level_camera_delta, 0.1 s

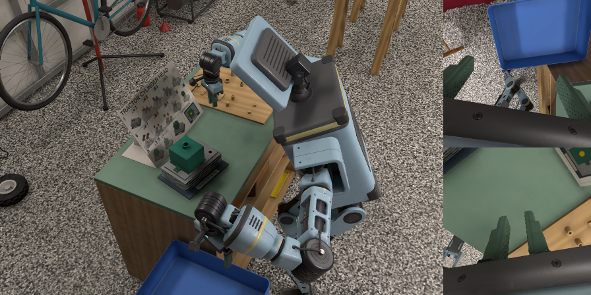R -82 1217 1513, 0 100 -1, -53 0 85, 22. L -62 1142 714, 0 100 0, -66 0 75, 110. Base. Camera 1399, -3 70 71, 100 4 0

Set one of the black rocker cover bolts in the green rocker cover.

R520508549500489500500 L500500500 B500500500
